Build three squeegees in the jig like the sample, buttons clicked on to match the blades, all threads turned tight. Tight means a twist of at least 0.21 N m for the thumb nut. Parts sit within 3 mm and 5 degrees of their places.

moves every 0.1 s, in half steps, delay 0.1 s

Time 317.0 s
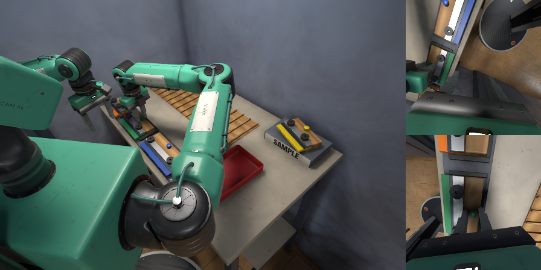C543 R420655443499600499561501579026e501593398 L403625404500600501439501421070e314590416

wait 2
R501496498
R501484498
R501470498
R508456503
R517448514501500498517
R534442537
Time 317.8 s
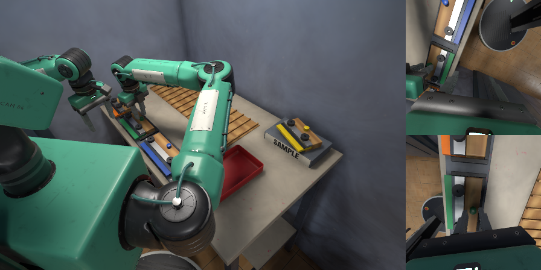C543 R421648445499600499561501579026e502588397 L403625404500600501439501421070e314590416

R551442558500500500533
R564438571
R568436575500500500506
R564436571
R554444561
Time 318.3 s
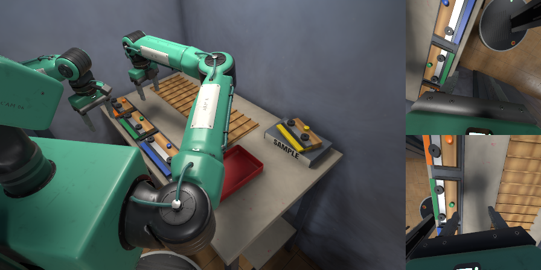C543 R436632463499600499561501579070e501582396 L403625404500600501439501421070e314590416

R537464540
R521480519
hold
R503496500
hold
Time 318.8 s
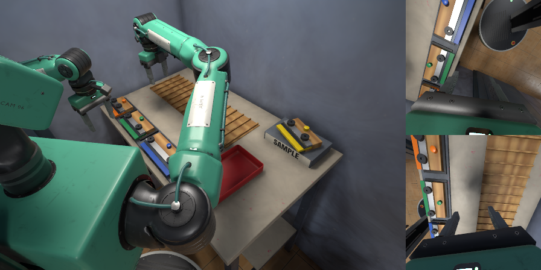C543 R443625471500600499561501580070e498580396 L403625404500600501439501421070e314590416

hold
hold
hold
hold
hold
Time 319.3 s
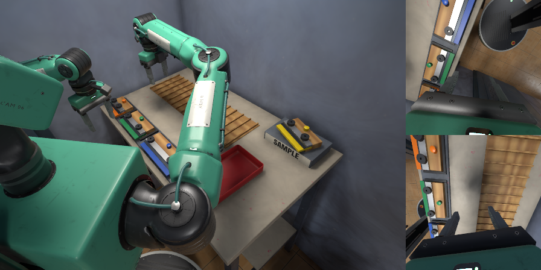C543 R443625471500600500561500580070e498580396 L403625404500600501439501421070e314590416

hold
hold
hold
hold
hold
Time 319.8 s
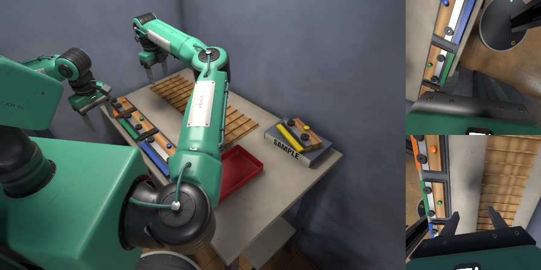C543 R443625471500600500561500580070e498580396 L403625404500600501439501421070e314590416

done
